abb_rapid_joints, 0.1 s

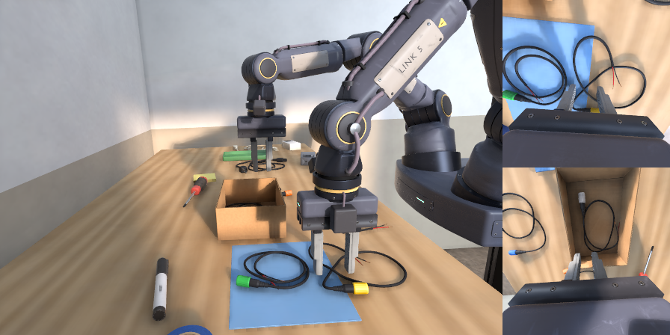R joints -40 72 -22 38 3 82 114, 580 112 115, 1 0 -100, 99 10 1, 20. L joints 9 34 -18 97 -12 44 82, 456 379 17, 0 0 -100, -99 -12 0, 40. Torso joints 461. Camera 543 812 289, 9 -97 -25, -100 -8 -4
T_ROB_R: MoveAbsJ [-39.7,71.9,-21.6,37.8,3.3,81.6,114.0], vmax, fine, tool0;
T_ROB_R: g_MoveTo 20.4;
T_ROB_L: MoveAbsJ [8.8,33.6,-17.7,96.6,-12.4,43.8,82.1], vmax, fine, tool0;
T_ROB_L: g_MoveTo 39.9;
Set_torso [461.0];

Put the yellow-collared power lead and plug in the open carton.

T_ROB_R: MoveAbsJ [-38.0,64.3,-22.4,48.0,2.2,78.2,109.7], vmax, fine, tool0;
T_ROB_L: MoveAbsJ [8.5,33.9,-18.0,96.8,-12.7,43.1,82.5], vmax, fine, tool0;
T_ROB_L: g_MoveTo 0.0;
